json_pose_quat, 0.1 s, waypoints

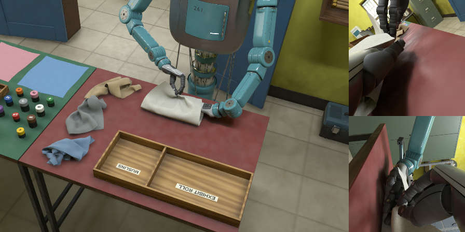R 422 -42 810, 72 25 -64, 6 91 42, 0, tips 14 46 122, 22 56 125, 5 51 122. L 458 60 721, -9 -37 -93, -1 93 -37, 29, tips 56 -104 74, 26 -142 99, 4 -153 102. Base. Camera 1761 282 2025, -69 -17 -70, -29 95 6
{"right": {"position": [0.422, -0.042, 0.810], "rotation": [0.379, 0.109, 0.900, 0.185], "gripper": 0.000, "thumb": [0.014, 0.046, 0.122], "index": [0.022, 0.056, 0.125], "middle": [0.005, 0.051, 0.122]}, "left": {"position": [0.458, 0.060, 0.721], "rotation": [0.043, -0.004, -0.981, 0.188], "gripper": 0.029, "thumb": [0.056, -0.104, 0.074], "index": [0.026, -0.142, 0.099], "middle": [0.004, -0.153, 0.102]}, "base": [0.000, 0.000, 0.000]}

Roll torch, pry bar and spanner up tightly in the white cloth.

{"right": {"position": [0.419, -0.041, 0.809], "rotation": [0.381, 0.107, 0.900, 0.184], "thumb": [0.018, 0.063, 0.114], "index": [0.019, 0.040, 0.118], "middle": [0.005, 0.048, 0.121]}, "left": {"position": [0.461, 0.059, 0.719], "rotation": [0.045, 0.001, -0.980, 0.196], "index": [0.027, -0.144, 0.096], "middle": [0.004, -0.154, 0.101]}}
